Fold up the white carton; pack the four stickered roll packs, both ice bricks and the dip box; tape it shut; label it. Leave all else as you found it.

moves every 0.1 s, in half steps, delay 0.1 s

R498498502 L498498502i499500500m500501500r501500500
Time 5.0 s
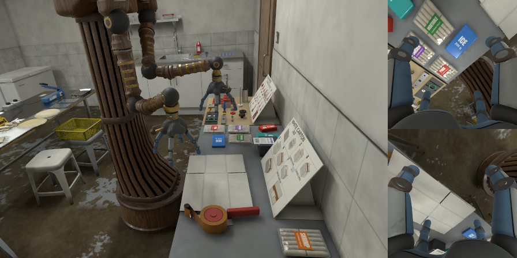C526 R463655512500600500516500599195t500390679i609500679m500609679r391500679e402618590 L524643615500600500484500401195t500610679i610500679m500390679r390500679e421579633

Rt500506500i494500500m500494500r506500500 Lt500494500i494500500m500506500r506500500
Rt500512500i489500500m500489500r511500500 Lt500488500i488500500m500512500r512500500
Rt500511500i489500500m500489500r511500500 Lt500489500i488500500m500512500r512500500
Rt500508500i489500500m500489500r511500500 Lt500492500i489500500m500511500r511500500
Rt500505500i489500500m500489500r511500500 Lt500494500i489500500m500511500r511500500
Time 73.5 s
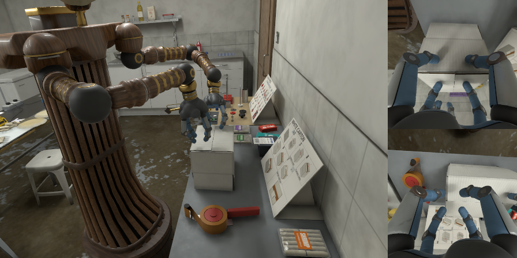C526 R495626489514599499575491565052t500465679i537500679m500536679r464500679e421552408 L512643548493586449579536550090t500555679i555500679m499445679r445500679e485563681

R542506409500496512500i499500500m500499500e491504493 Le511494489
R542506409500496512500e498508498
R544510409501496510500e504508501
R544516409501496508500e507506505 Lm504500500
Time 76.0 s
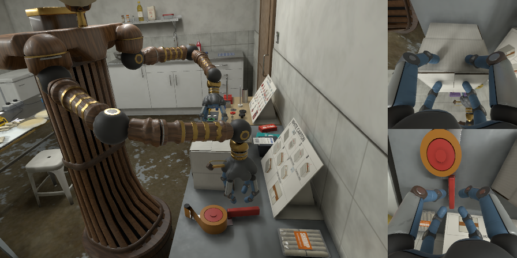C526 R529667440500600501568499573050t500465679i535500679m500535679r465500679e428574417 L512643548493586449579536550090t500555679i555500679m500445679r446500679e485563681

hold
Lr501503500e516474486
Lm503500500e523446479
Re507504507 Le525438475
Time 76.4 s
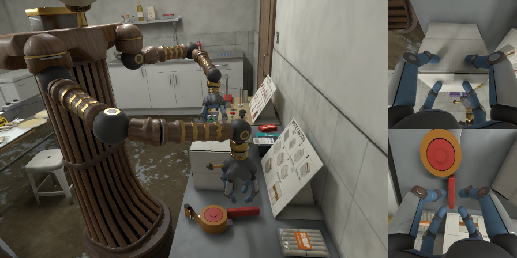C526 R529667440500600501568499573050t500465679i535500679m500535679r465500679e428574417 L512643548493586449579536550090t500555679i555500679m500445679r446500679e485561681

Lr500503500e524438471
Le522438473
Le523440467
Lm504500501e520442468
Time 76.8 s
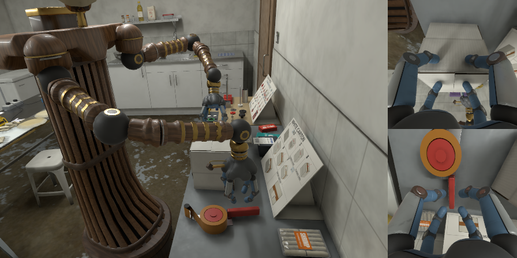C526 R529667440500600501568499573050t500465679i535500679m500535679r465500679e428575417 L512643548493586449579536550090t500555679i555500679m500445678r445500679e488547678

Le518452468
hold
hold
hold
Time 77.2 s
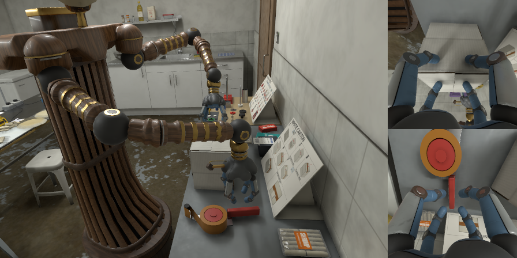C526 R529667440500600501568499573050t500465679i535500679m500535679r465500679e428575417 L512643548493586449579536550090t500555679i555500679m500445679r445500679e490538674

R497538496 L500506498
R497576494e511542524 L502510498
R497584496e511544526 L504512497
R499570496e509538523 L504514499
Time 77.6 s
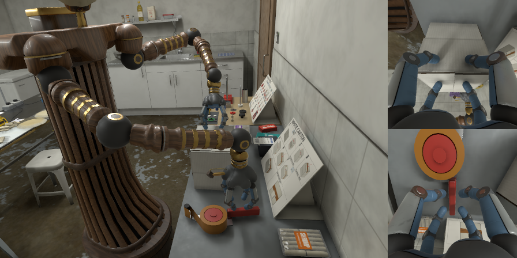C526 R529677439500600501568500573050t500465679i535500679m500535679r465500679e429579419 L513643548493585449579536550090t500555679i555500679m500445679r445500679e490539674

R496558497 L500514498
R498544500t500504500i497500500m500497500r504500500
R498524500t500506500i494500500m500494500r506500500 Lm505501501
R498506498t500506500r506500500
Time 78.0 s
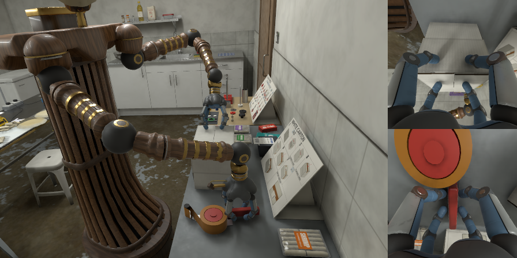C526 R528689439500600501568499573046t500467679i533500679m500533679r467500679e430586423 L513643548493585448579537549091t500555679i555500679m500444679r445499678e490540675

Rt500506500i494500500m500494500r506500500
Rt500506500i499500500m500494500r506500500 Lm505502501r500505501
Rt500506499i500500499m500494499r506500499
Rt500506497i490500496m500491496r508500496
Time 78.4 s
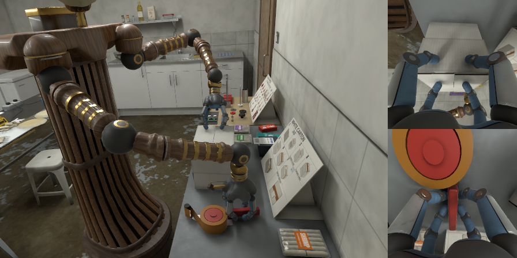C526 R529690439500600501568499573034t500474680i530500680m501528680r473500680e430587423 L513643548493585448579537549091t500555679i555500679m500444679r445499678e490540675

Rt500516491i473500486m499475486r524500486
Rt500521487i466500481m499467480r530501481
Ri470497482m498470481r527503483 Li499500500
Rt500523486i471493482m495469480r527506483 Lm505503501r500506501
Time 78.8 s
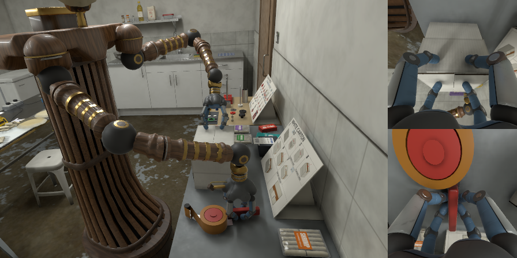C526 R528690438500600501568499573024t500477677i521506676m505521676r481495675e430587423 L514643547493585448579537549091t500555679i555500679m500444679r445499678e490540675

R498498500500500500500t500525485i470489480m492469479r528509481 Lm505503502r500506502
R498494500500500498500t500527482i466489476m491466475r532509477
R490478499500500488500i466487476r532510477
R484458498501500478500m490466475 Lm506502501
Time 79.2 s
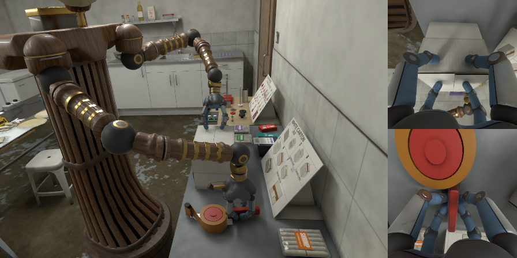C526 R528689439502600500568498574022t500478677i521506676m505520676r482495675e429587423 L514643548493585447579537549090t500555679i555500679m499445679r445500679e489540675

R478448497501500474500i467485477m490466476r532511477e436482435
R478446497501500474500i467484477r532512477e435480441 Li500499500
R478450497501500474500e432486447
R482450500503502476500t501527481i467482476m489467476r532514477e437490455 Lm506501500r500505500
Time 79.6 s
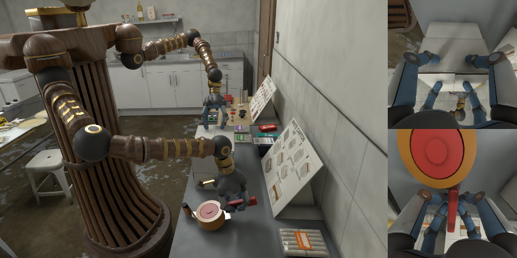C526 R525678438522598501566484574022t500478677i520506676m505520676r482494675e415583409 L514643547493585447579537549089t500555679i555501679m499446679r445500679e489540675

R488442500506512485500
R496434499509522495500t501528481i468481476m488467476r532516477
R500432500508528501500t501528481i467480476m488467477 Lm507501500
R498428500508528501500e505470495 Li499498500
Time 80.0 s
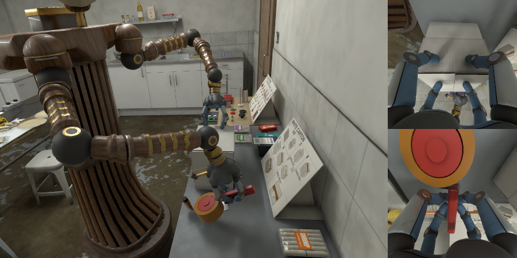C526 R524665438532595502572474564022t500478677i521506676m505520675r482494675e405580401 L514643547493585448579537549090t500555679i555501679m499446679r445500679e489540675

R496430499509528495500t501529481i467478476m487467477r532518477e489474489
R496430497508528485500t501529480i467477476m486468477r532519477e470488482 Li499498500m507501501r500505501
R494434499508528473500e453506478
R490436499509528463500t501529480i467476475m485468477r532520476e435522475 Li499498500
